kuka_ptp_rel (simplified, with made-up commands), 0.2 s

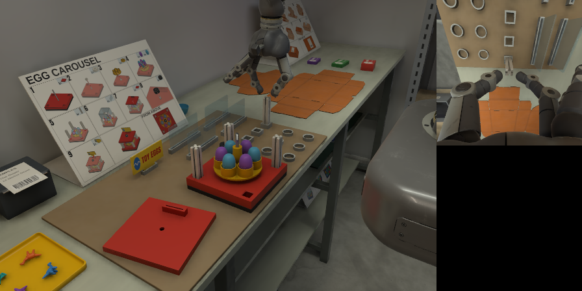R joints 48 51 16 78 -30 60 -46, 590 -401 937, 4 0 -100, 100 2 4, 26, tips 0 -26 175, 30 124 157, 0 24 178, -30 125 157. Torso joints 820. Base. Camera 87 510 1314, 53 -70 -48, -81 -59 -4

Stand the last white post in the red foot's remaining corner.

PTP_REL {A1 -0.01, A2 0.05, A3 -0.02, A4 -0.08, A5 0.00, A6 0.04, A7 -0.03}
GRIP(26.5)
